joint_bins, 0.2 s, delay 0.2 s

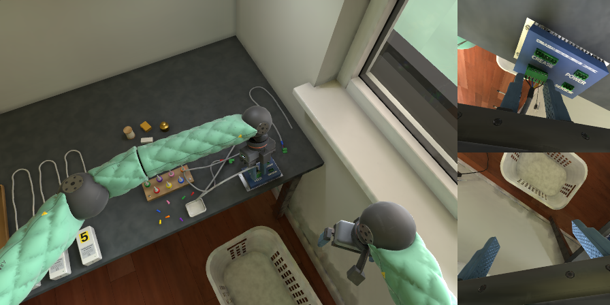R joints 100 75 -89 110 -84 99 -145, 674 -506 991, 0 0 -100, 0 100 0, 110. L joints 82 -5 -82 46 -81 95 106, 886 -249 825, -33 -17 -93, 78 -60 -17, 31. Torso joints 548. Camera 469 -287 1722, 45 15 -88, 29 -96 -2

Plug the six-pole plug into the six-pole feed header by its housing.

128 128 128 128 128 128 128 255 129 129 125 132 124 127 122 51 128
